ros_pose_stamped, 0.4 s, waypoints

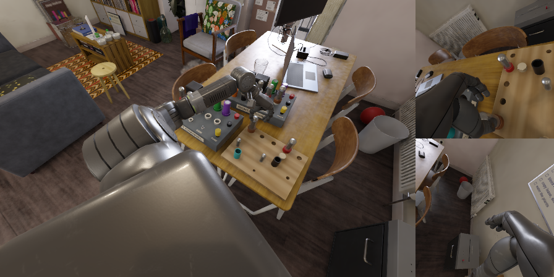R 554 -228 1335, 0 0 -100, 100 0 0, 96, tips 15 -12 123, 21 106 124, 4 106 125, -13 107 122, -28 104 102. L 488 364 902, 0 0 -100, -86 50 0, 41, tips 15 -19 124, 24 -75 126, 6 -75 125, -10 -40 66, -21 -39 60. Base. Head 58 54. Camera 32 63 1451, 31 49 -82, 85 -53 0
right_pose: {position: {x: 0.5544, y: -0.2281, z: 1.3352}, orientation: {x: 0.707, y: 0.707, z: -0.001, w: 0.001}}
right_gripper: {position: 0.0960}
right_thumb: {thumb_x: 0.0149, thumb_y: -0.0120, thumb_z: 0.1231}
right_index: {index_x: 0.0211, index_y: 0.1056, index_z: 0.1242}
right_middle: {middle_x: 0.0039, middle_y: 0.1063, middle_z: 0.1253}
right_ring: {ring_x: -0.0125, ring_y: 0.1067, ring_z: 0.1216}
right_little: {little_x: -0.0281, little_y: 0.1044, little_z: 0.1022}
left_pose: {position: {x: 0.4881, y: 0.3635, z: 0.9023}, orientation: {x: 0.499, y: -0.867, z: -0.001, w: 0.001}}
left_gripper: {position: 0.0412}
left_thumb: {thumb_x: 0.0151, thumb_y: -0.0187, thumb_z: 0.1243}
left_index: {index_x: 0.0238, index_y: -0.0750, index_z: 0.1256}
left_middle: {middle_x: 0.0059, middle_y: -0.0748, middle_z: 0.1252}
left_ring: {ring_x: -0.0099, ring_y: -0.0399, ring_z: 0.0657}
left_little: {little_x: -0.0213, little_y: -0.0390, little_z: 0.0596}
base: {forward: 0.0000, left: 0.0000, turn_left: 0.000}
head: {pan: 1.008, tilt: 0.950}

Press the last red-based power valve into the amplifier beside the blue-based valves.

right_pose: {position: {x: 0.5544, y: -0.2295, z: 1.3349}, orientation: {x: 0.707, y: 0.707, z: -0.001, w: 0.001}}
left_pose: {position: {x: 0.5742, y: 0.2189, z: 0.8746}, orientation: {x: 0.499, y: -0.866, z: 0.001, w: -0.001}}
left_thumb: {thumb_x: 0.0151, thumb_y: -0.0190, thumb_z: 0.1243}
left_index: {index_x: 0.0238, index_y: -0.0751, index_z: 0.1256}
left_middle: {middle_x: 0.0059, middle_y: -0.0750, middle_z: 0.1252}
left_ring: {ring_x: -0.0100, ring_y: -0.0400, ring_z: 0.0658}
left_little: {little_x: -0.0210, little_y: -0.0390, little_z: 0.0597}
base: {forward: -0.0001, left: -0.0001, turn_left: 0.000}
